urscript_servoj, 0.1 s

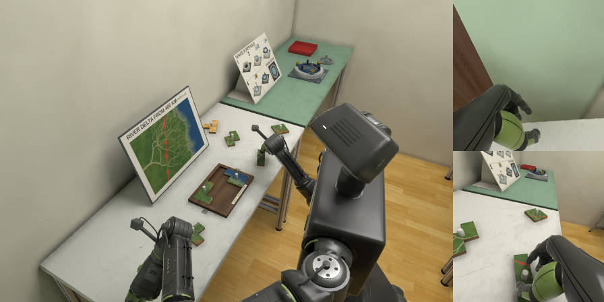R joints 0 15 24 129 -21 -105 83, 350 -488 38, 45 -13 -89, -27 -96 0, 21, tips 16 22 124, 15 72 125, 6 44 74, -10 40 66, -21 38 59. L joints 84 49 -89 112 46 -114 163, 511 309 122, 50 6 -87, 13 -99 1, 16, tips 15 -25 125, 16 -68 126, 6 -43 75, -10 -40 66, -21 -39 59. Torso joints 412. Base. Camera 120 633 983, 26 -73 -64, -94 -34 0
servoj([0.0000, 0.2641, 0.4172, 2.2528, -0.3748, -1.8283, 1.4435]) # right
rq_move(199) # right
set_thumb([0.016, 0.022, 0.124]) # right
set_index([0.015, 0.072, 0.125]) # right
set_middle([0.006, 0.044, 0.074]) # right
set_ring([-0.010, 0.040, 0.066]) # right
set_little([-0.021, 0.038, 0.059]) # right
servoj([1.4582, 0.8484, -1.5466, 1.9473, 0.7965, -1.9888, 2.8366]) # left
rq_move(214) # left
set_thumb([0.015, -0.025, 0.125]) # left
set_index([0.016, -0.068, 0.126]) # left
set_middle([0.006, -0.043, 0.075]) # left
set_ring([-0.010, -0.040, 0.066]) # left
set_little([-0.021, -0.039, 0.059]) # left
set_torso([0.412])
set_base([0.000, 0.000, 0.0000])

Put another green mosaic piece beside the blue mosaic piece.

servoj([-0.0028, 0.2625, 0.4168, 2.2529, -0.3751, -1.8251, 1.4444]) # right
rq_move(203) # right
set_thumb([0.016, 0.024, 0.124]) # right
set_index([0.015, 0.069, 0.125]) # right
set_middle([0.006, 0.043, 0.074]) # right
set_little([-0.021, 0.039, 0.059]) # right
set_thumb([0.015, -0.026, 0.125]) # left
set_index([0.015, -0.068, 0.126]) # left
set_ring([-0.010, -0.040, 0.065]) # left
set_base([0.000, 0.000, 0.0001])
